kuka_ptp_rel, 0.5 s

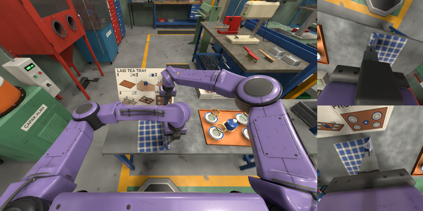R joints 109 11 57 70 94 80 22, 595 -47 947, 7 3 -100, 8 -100 -3, 3. L joints 80 9 96 107 -58 -119 -38, 350 -70 947, 0 0 -100, -8 100 0, 2. Torso joints 751. Base. Head 0 50. Camera 127 0 1463, 64 0 -77, 0 -100 0

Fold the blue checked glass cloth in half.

R: PTP_REL {A1 -0.56, A2 -1.12, A3 0.16, A4 -0.78, A5 -0.04, A6 -0.13, A7 0.54}
R: GRIP(5.3)
L: PTP_REL {A1 -0.42, A2 1.49, A3 -0.16, A4 1.45, A5 -0.47, A6 0.26, A7 -0.19}
L: GRIP(0.0)
